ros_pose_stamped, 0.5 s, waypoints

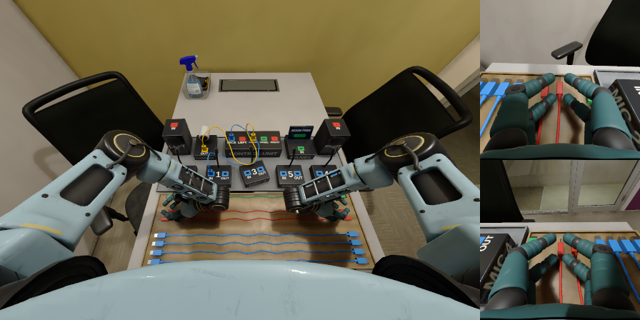R 313 -380 53, 1 -91 -42, -100 -1 0, 8, tips 19 -13 130, 19 12 130, -19 11 130, -19 -11 130. L 311 267 51, -3 91 -42, 100 3 0, 12, tips 19 13 131, 19 -15 131, -19 -13 131, -19 13 131. Base. Head 0 57. Camera 123 -1 686, 54 0 -84, 0 -100 0
right_pose: {position: {x: 0.3127, y: -0.3804, z: 0.0533}, orientation: {x: 0.598, y: -0.594, z: 0.382, w: 0.380}}
right_gripper: {position: 0.0082}
right_thumb: {thumb_x: 0.0186, thumb_y: -0.0126, thumb_z: 0.1303}
right_index: {index_x: 0.0186, index_y: 0.0118, index_z: 0.1302}
right_middle: {middle_x: -0.0186, middle_y: 0.0113, middle_z: 0.1304}
right_ring: {ring_x: -0.0186, ring_y: -0.0113, ring_z: 0.1303}
left_pose: {position: {x: 0.3113, y: 0.2668, z: 0.0509}, orientation: {x: -0.586, y: -0.606, z: -0.375, w: 0.386}}
left_gripper: {position: 0.0120}
left_thumb: {thumb_x: 0.0186, thumb_y: 0.0133, thumb_z: 0.1310}
left_index: {index_x: 0.0186, index_y: -0.0149, index_z: 0.1308}
left_middle: {middle_x: -0.0186, middle_y: -0.0134, middle_z: 0.1315}
left_ring: {ring_x: -0.0186, ring_y: 0.0132, ring_z: 0.1313}
base: {forward: 0.0000, left: 0.0000, turn_left: 0.000}
head: {pan: -0.002, tilt: 1.000}

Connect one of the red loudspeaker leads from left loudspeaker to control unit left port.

right_pose: {position: {x: 0.3123, y: -0.3846, z: 0.0363}, orientation: {x: 0.597, y: -0.596, z: 0.379, w: 0.379}}
right_gripper: {position: 0.0097}
right_thumb: {thumb_x: 0.0186, thumb_y: -0.0128, thumb_z: 0.1313}
right_index: {index_x: 0.0186, index_y: 0.0126, index_z: 0.1313}
right_middle: {middle_x: -0.0186, middle_y: 0.0139, middle_z: 0.1315}
right_ring: {ring_x: -0.0186, ring_y: -0.0128, ring_z: 0.1311}
left_pose: {position: {x: 0.3110, y: 0.2727, z: 0.0355}, orientation: {x: -0.590, y: -0.602, z: -0.377, w: 0.384}}
left_gripper: {position: 0.0087}
left_thumb: {thumb_x: 0.0186, thumb_y: 0.0122, thumb_z: 0.1310}
left_index: {index_x: 0.0186, index_y: -0.0122, index_z: 0.1308}
left_middle: {middle_x: -0.0186, middle_y: -0.0139, middle_z: 0.1312}
left_ring: {ring_x: -0.0186, ring_y: 0.0129, ring_z: 0.1309}
